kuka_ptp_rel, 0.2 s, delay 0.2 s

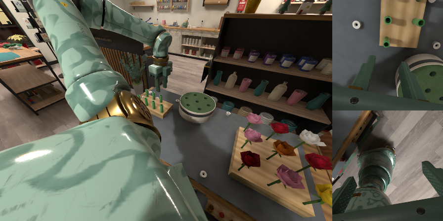R joints 118 53 -79 125 -112 131 -151, 354 -210 302, 0 0 -100, 0 -100 0, 110. L joints 37 132 -49 116 -83 78 88, 252 555 214, 0 1 -100, 88 48 0, 40. Torso joints 319. Base. Head 70 43. Camera 102 79 511, 25 69 -68, 94 -34 0

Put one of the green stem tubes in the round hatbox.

R: PTP_REL {A1 0.09, A2 0.08, A3 -0.01, A4 -0.05, A5 0.02, A6 0.06, A7 -0.15}
L: PTP_REL {A1 -0.72, A2 -2.38, A3 -2.47, A4 0.37, A5 -1.97, A6 -3.75, A7 3.01}
